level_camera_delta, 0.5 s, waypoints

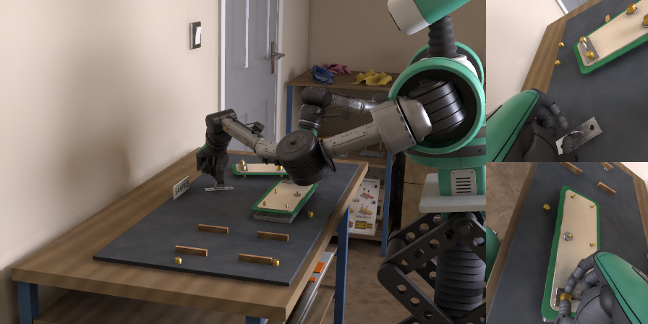R 174 550 1877, 15 97 18, -62 24 -75, 4, tips 17 32 107, 18 58 109, 6 45 63, -10 43 56, -22 41 51. L -61 572 1913, 0 100 0, 25 0 -97, 3, tips 17 -34 106, 18 -60 108, 6 -43 74, -10 -40 66, -22 -39 60. Base. Camera 600, 0 26 97, 100 -1 0

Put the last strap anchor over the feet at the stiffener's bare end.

R489480509499506500514t499492499i499511499m500499508r500498505l500499504 L500502500500500500497t501496500i500509499m500500500r500500500l500500499 B500500500
